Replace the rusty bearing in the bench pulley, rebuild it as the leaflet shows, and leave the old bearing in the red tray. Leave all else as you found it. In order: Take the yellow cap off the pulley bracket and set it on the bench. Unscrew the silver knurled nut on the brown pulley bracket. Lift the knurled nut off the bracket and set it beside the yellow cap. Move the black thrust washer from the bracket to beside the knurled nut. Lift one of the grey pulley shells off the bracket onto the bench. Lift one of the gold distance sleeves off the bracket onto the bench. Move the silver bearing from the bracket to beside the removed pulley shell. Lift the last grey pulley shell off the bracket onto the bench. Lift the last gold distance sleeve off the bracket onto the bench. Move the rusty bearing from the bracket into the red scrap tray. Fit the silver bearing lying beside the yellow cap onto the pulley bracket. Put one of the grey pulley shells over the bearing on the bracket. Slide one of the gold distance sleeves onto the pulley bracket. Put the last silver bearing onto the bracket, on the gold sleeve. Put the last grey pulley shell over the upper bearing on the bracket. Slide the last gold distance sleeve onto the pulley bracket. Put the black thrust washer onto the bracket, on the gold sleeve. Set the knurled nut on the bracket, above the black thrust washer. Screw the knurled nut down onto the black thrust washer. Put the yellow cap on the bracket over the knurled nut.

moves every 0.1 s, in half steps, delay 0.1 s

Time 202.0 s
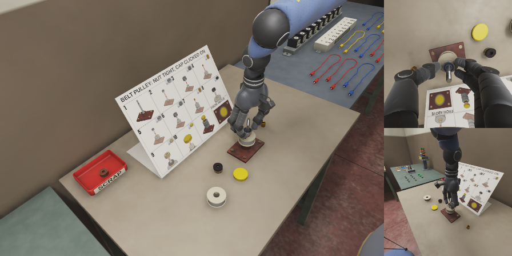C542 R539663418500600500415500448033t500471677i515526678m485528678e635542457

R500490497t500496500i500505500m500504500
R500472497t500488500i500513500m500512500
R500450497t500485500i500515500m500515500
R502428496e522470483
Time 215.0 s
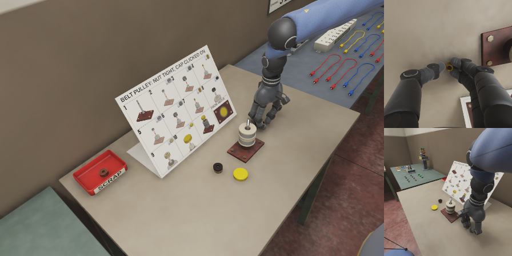C542 R560683447500600500415500448009t500483676i515515678m485515678e661562465

Rt500505500i500495500m500495500
Rt500501500i500499500m500499500
Rt500504498i500498498m500498498
Rt500507497i500496498m500496498
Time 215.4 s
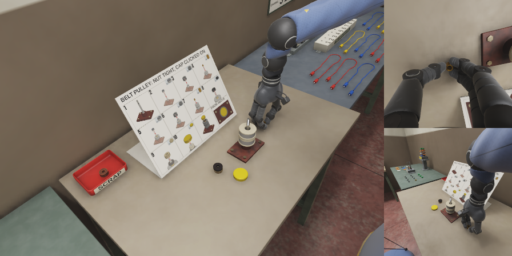C542 R560683447500600500415500448006t500484677i515512679m485513679e661562465

Rt500508496i500495497m500494497
Rt500507497i500495498
Rm500493497
Rm500493498
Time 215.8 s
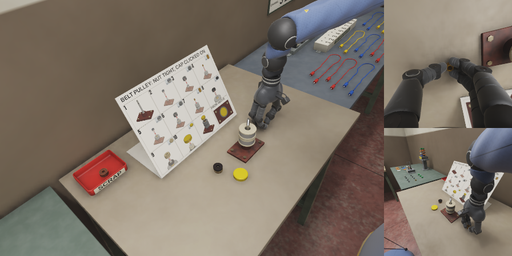C542 R560683447500600500415500448003t500486676i515511677m485513678e661562465

hold
hold
R500476497
R502452496e510484491
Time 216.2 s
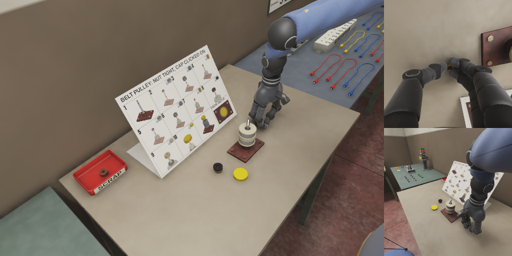C542 R560682447500600500415500448003t500486676i515511677m485513678e661562465

R498422491e512468484
R492400485e511458479
R486390475e501452477
R479390465e491448475
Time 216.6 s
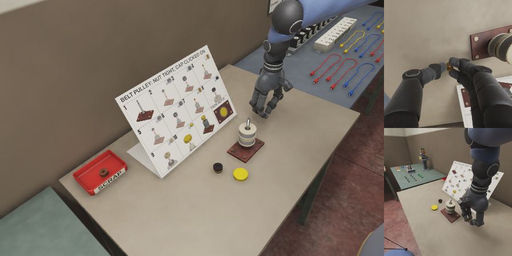C542 R559665445499600500415499448003t500486676i515511677m485513678e664555461

R468400453e474444475
R459412440e460444474
R450430427e447446475
R445450418e439452477
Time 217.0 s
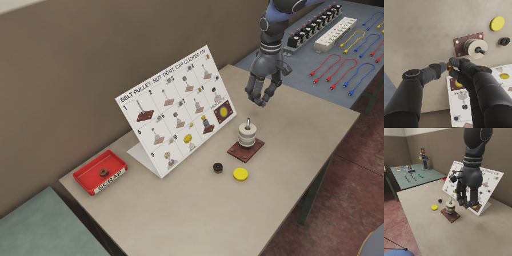C542 R552646435500600500414500448003t500486676i515511677m485513678e659542456

R446476417e433464482
R453500427
R470516452
R484518477
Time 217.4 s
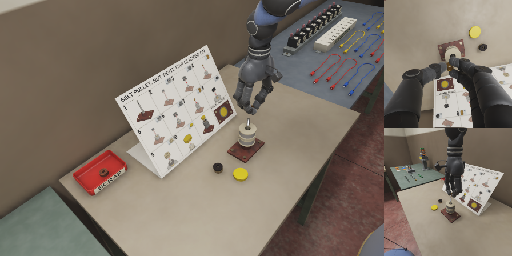C542 R541642420500600501415501448003t500486676i515511677m485513678e644533451

R498514491
R500506497
R500500497
hold
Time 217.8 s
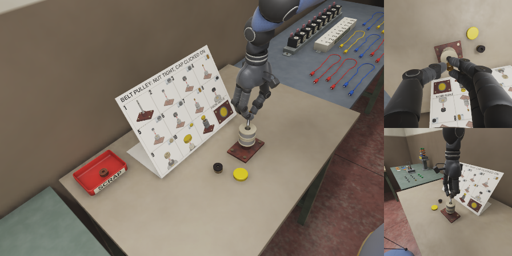C542 R540645418500600500414500448003t500486676i515511677m485513678e641534452

hold
hold
R501506499
R501514499
R500520497
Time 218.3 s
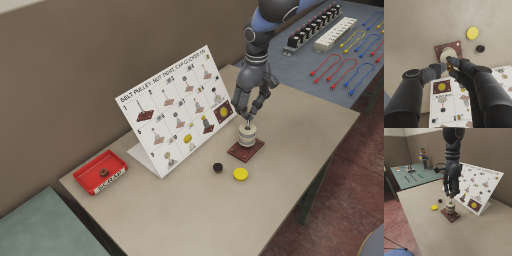C542 R540646418500600500415500448003t500486676i515511677m485513678e641535452

R500524497
R500534497m500493497e492516510
R500542497e491518511
R500534497
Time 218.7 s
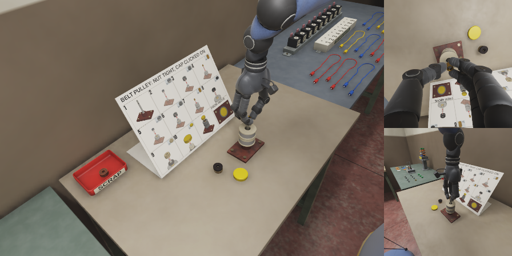C542 R540652419500600500415500448003t500486676i515511677m485513678e639537454

R500520497t500504498i500497499m500494497
R500510497t500502500i500499500m500498500
R502504496t500499500i500501500m500501500
Rt500498500i500502500m500503500
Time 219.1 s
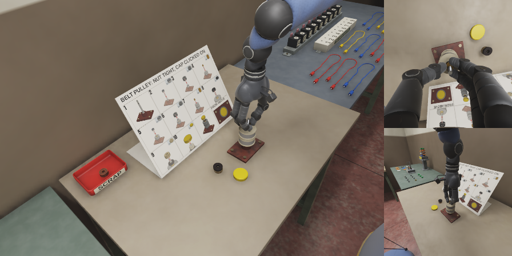C542 R540658419500600500414500448004t500486676i515511677m485513678e638540455

Rt500497500i500504500m500504500
Rt500496500i500505500m500504500
Rt500494500i500509500m500507500
Ri500507500m500505500
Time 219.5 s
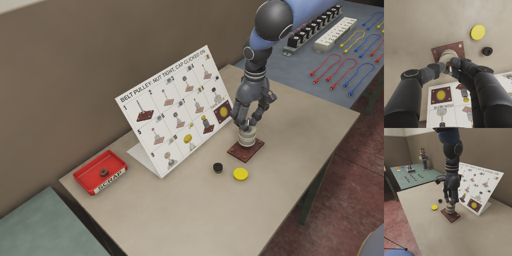C542 R540658418500600500415500448011t500483677i515515678m485517678e638540455

hold
R500494497t500496500i500504500m500503500
R500478497t500490500i500510500m500510500
R500458497m500509500
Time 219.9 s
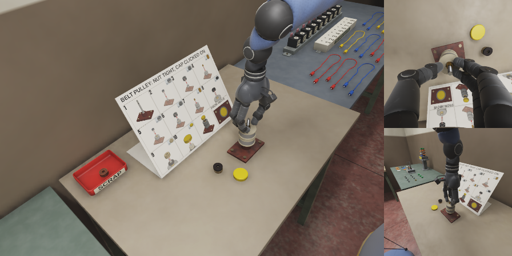C542 R540658418500600500415500448022t500477676i515522678m485522678e638540455

R500442497t500493500
R497436494e514472482
R483446481
R462460461
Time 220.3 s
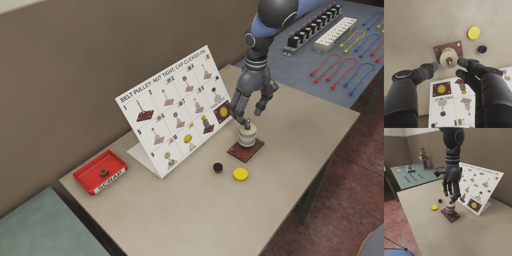C542 R540647418500600500414499448040t500468677i515531678m485530678e641535453

R441484443
R427504431e409482477
R426528427e399492481
R430546431e400508488
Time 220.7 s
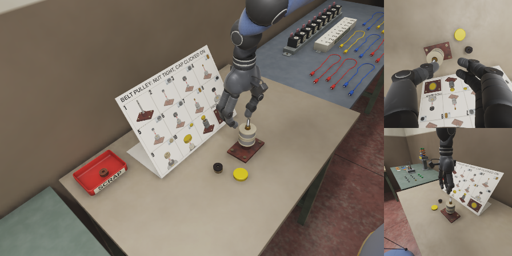C542 R528643408500600500414500448040t500468677i515531678m485530678e627529448

R442568442e405528500
R454582455e418540504
R472588469e433546512
R484578482e454546518
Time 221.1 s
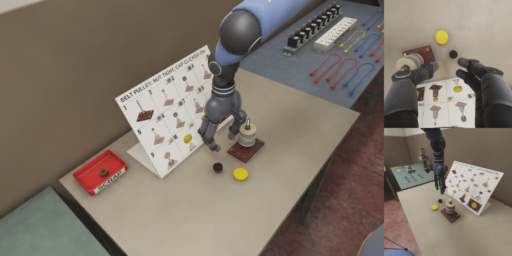C542 R515657397501600500414501448040t500468677i515531678m485531678e605532445

R495556491e474536516
R500534494
R503514497
R500504497
